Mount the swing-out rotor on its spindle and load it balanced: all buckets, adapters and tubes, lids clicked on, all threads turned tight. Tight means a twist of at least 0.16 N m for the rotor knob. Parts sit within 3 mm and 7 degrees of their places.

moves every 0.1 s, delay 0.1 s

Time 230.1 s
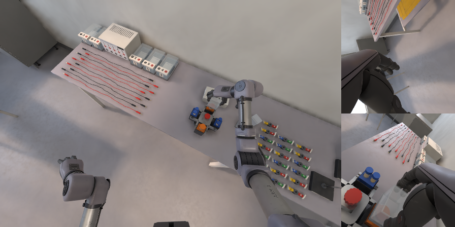C568 R564674344499600500411499547053t515512625i524580625m505580625r488543555l472540551e574635257 L386660246432564464524473407096t515512623i526395624m505394625r484394622l460398603e422631162

R501507500500500499500
R501514500500499499500t503541489
R500522500
R500525499
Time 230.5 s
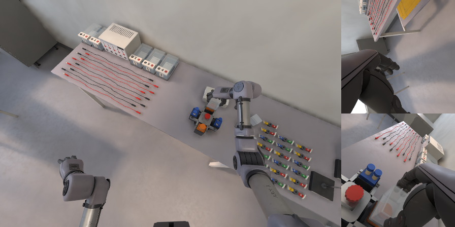C568 R565679344500600500411500546053t515512625i523580625m505580625r488543555l472540551e574635257 L386660246432564464524473407096t515512623i526395624m505394625r484394622l460398603e422631162

R500523499
R500518500
R500514500
R500511500
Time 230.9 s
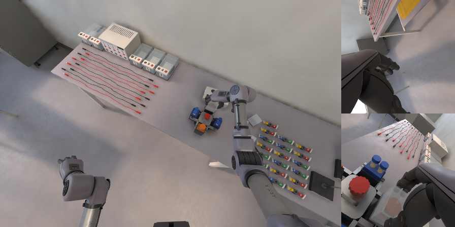C568 R565687344500600500411500546053t514512625i523580625m505580625r488543555l472540551e572635257 L386660246432564464524473407096t515512623i526395624m505394625r484394622l460398603e422631162

R500510498
R500509498
R499512496
R499512496
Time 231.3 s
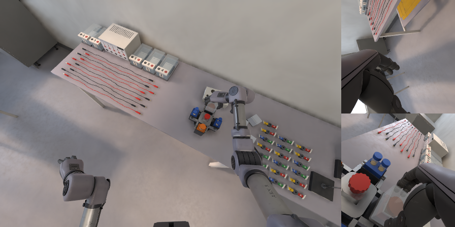C569 R567693338500600501411500545053t514512624i523580625m505580625r488543555l472540551e575639251 L389664239432564464524473407096t515512623i526395624m505394625r484394622l460398603e426635155

R500511495
R500508496
R500501497
R500496498
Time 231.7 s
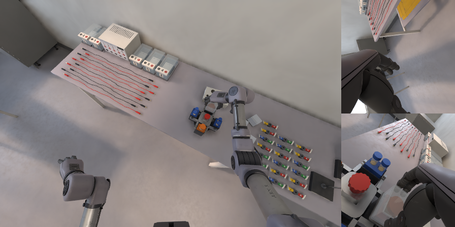C569 R567693338500600501411500545053t514512624i523580625m505580625r488543555l472540551e575639251 L389664239432564464524473407096t515512623i526395624m505394625r484394622l460398603e426635155

R500493499
R501493500
R500494501
hold
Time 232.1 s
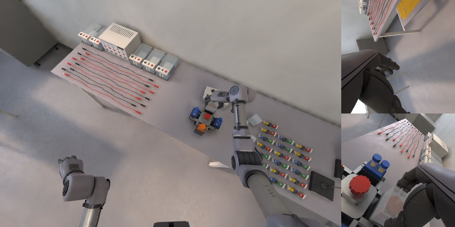C568 R565687344500600500411500546053t514512624i523580625m505580625r488543555l472540551e572635257 L386660246432564464524473407096t515512623i526395624m505394625r484394622l460398603e422631162

hold
hold
hold
hold
